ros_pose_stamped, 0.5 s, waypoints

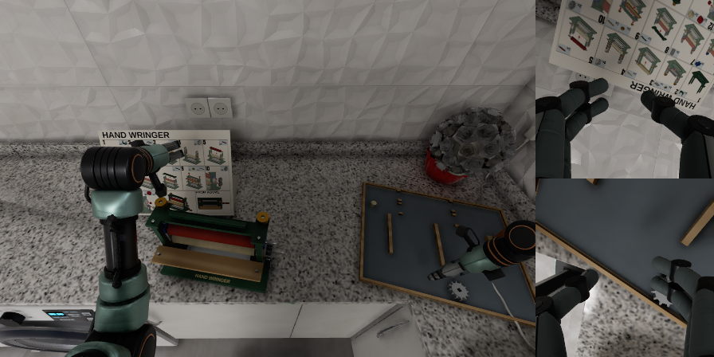R 381 -474 83, 7 23 -97, 32 -93 -20, 55, tips 0 -37 145, 12 35 147, -12 35 146. L 589 262 323, 78 8 -62, -27 94 -21, 34, tips 0 26 145, 12 -25 147, -12 -25 147. Base. Head 0 49. Camera 131 -2 757, 66 0 -75, 0 -100 0
right_pose: {position: {x: 0.3808, y: -0.4741, z: 0.0835}, orientation: {x: -0.980, y: -0.157, z: -0.056, w: 0.111}}
right_gripper: {position: 0.0548}
right_thumb: {thumb_x: 0.0000, thumb_y: -0.0365, thumb_z: 0.1452}
right_index: {index_x: 0.0115, index_y: 0.0354, index_z: 0.1466}
right_middle: {middle_x: -0.0115, middle_y: 0.0354, middle_z: 0.1463}
left_pose: {position: {x: 0.5889, y: 0.2616, z: 0.3227}, orientation: {x: -0.171, y: 0.883, z: -0.037, w: 0.435}}
left_gripper: {position: 0.0337}
left_thumb: {thumb_x: 0.0000, thumb_y: 0.0257, thumb_z: 0.1449}
left_index: {index_x: 0.0115, index_y: -0.0250, index_z: 0.1467}
left_middle: {middle_x: -0.0115, middle_y: -0.0250, middle_z: 0.1468}
base: {forward: 0.0000, left: 0.0000, turn_left: 0.000}
head: {pan: 0.001, tilt: 0.850}

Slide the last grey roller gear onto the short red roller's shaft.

right_pose: {position: {x: 0.3554, y: -0.5382, z: 0.0866}, orientation: {x: -0.999, y: -0.051, z: -0.001, w: -0.001}}
right_gripper: {position: 0.0559}
right_thumb: {thumb_x: 0.0000, thumb_y: -0.0368, thumb_z: 0.1453}
right_index: {index_x: 0.0115, index_y: 0.0366, index_z: 0.1466}
right_middle: {middle_x: -0.0115, middle_y: 0.0357, middle_z: 0.1463}
left_pose: {position: {x: 0.5889, y: 0.2618, z: 0.3227}, orientation: {x: -0.171, y: 0.883, z: -0.038, w: 0.435}}
left_gripper: {position: 0.0342}
left_thumb: {thumb_x: 0.0000, thumb_y: 0.0258, thumb_z: 0.1449}
left_index: {index_x: 0.0115, index_y: -0.0249, index_z: 0.1467}
left_middle: {middle_x: -0.0115, middle_y: -0.0249, middle_z: 0.1468}
base: {forward: 0.0000, left: -0.0001, turn_left: 0.000}
head: {pan: -0.002, tilt: 0.850}
